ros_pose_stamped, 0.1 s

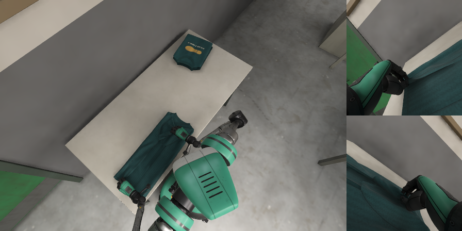R 364 -220 847, 64 1 -77, 77 -1 64, 0, tips 16 44 122, 21 60 125, 4 59 124, -13 56 122, -28 57 110. L 426 274 833, 64 0 -77, -77 1 -64, 0, tips 17 -45 122, 21 -58 125, 5 -55 125, -13 -51 121, -28 -53 109. Base. Camera 87 143 2248, 24 -31 -92, -79 -62 0
right_pose: {position: {x: 0.3643, y: -0.2203, z: 0.8465}, orientation: {x: 0.668, y: 0.662, z: 0.244, w: 0.237}}
right_gripper: {position: 0.0003}
right_thumb: {thumb_x: 0.0161, thumb_y: 0.0440, thumb_z: 0.1216}
right_index: {index_x: 0.0209, index_y: 0.0595, index_z: 0.1248}
right_middle: {middle_x: 0.0037, middle_y: 0.0592, middle_z: 0.1240}
right_ring: {ring_x: -0.0126, ring_y: 0.0557, ring_z: 0.1219}
right_little: {little_x: -0.0278, little_y: 0.0570, little_z: 0.1095}
left_pose: {position: {x: 0.4259, y: 0.2742, z: 0.8330}, orientation: {x: -0.661, y: 0.670, z: -0.240, w: 0.240}}
left_gripper: {position: 0.0000}
left_thumb: {thumb_x: 0.0166, thumb_y: -0.0450, thumb_z: 0.1220}
left_index: {index_x: 0.0211, index_y: -0.0577, index_z: 0.1252}
left_middle: {middle_x: 0.0045, middle_y: -0.0550, middle_z: 0.1247}
left_ring: {ring_x: -0.0127, ring_y: -0.0508, ring_z: 0.1212}
left_little: {little_x: -0.0277, little_y: -0.0531, little_z: 0.1094}
base: {forward: 0.0000, left: 0.0000, turn_left: 0.000}

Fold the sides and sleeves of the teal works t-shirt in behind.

right_pose: {position: {x: 0.3643, y: -0.2203, z: 0.8466}, orientation: {x: 0.668, y: 0.662, z: 0.244, w: 0.237}}
right_thumb: {thumb_x: 0.0165, thumb_y: 0.0506, thumb_z: 0.1186}
right_index: {index_x: 0.0206, index_y: 0.0517, index_z: 0.1221}
right_middle: {middle_x: 0.0040, middle_y: 0.0571, middle_z: 0.1229}
right_ring: {ring_x: -0.0126, ring_y: 0.0567, ring_z: 0.1219}
right_little: {little_x: -0.0277, little_y: 0.0584, little_z: 0.1095}
left_pose: {position: {x: 0.4258, y: 0.2741, z: 0.8329}, orientation: {x: -0.660, y: 0.669, z: -0.242, w: 0.240}}
left_thumb: {thumb_x: 0.0181, thumb_y: -0.0645, thumb_z: 0.1120}
left_index: {index_x: 0.0202, index_y: -0.0421, index_z: 0.1187}
left_middle: {middle_x: 0.0045, middle_y: -0.0495, middle_z: 0.1217}
left_ring: {ring_x: -0.0127, ring_y: -0.0523, ring_z: 0.1217}
left_little: {little_x: -0.0277, little_y: -0.0545, little_z: 0.1094}
base: {forward: 0.0001, left: 0.0000, turn_left: 0.000}
